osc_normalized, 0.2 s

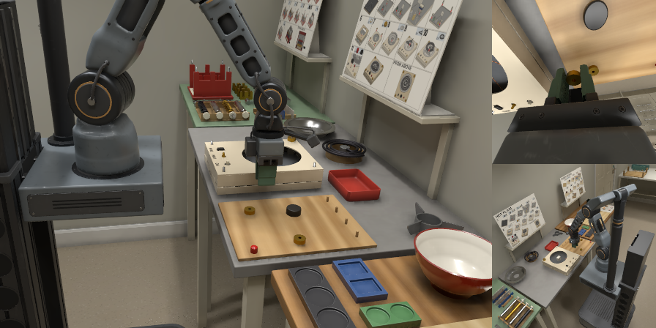R 408 -84 80, 1 0 -100, -5 -100 0, 22. Base. Camera 178 -964 501, 19 90 -40, 98 -19 5

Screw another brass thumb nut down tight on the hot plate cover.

[-0.044, 0.046, 0.078, -0.001, -0.005, 0.613, 1.00, 0.000, 0.000, 0.000]
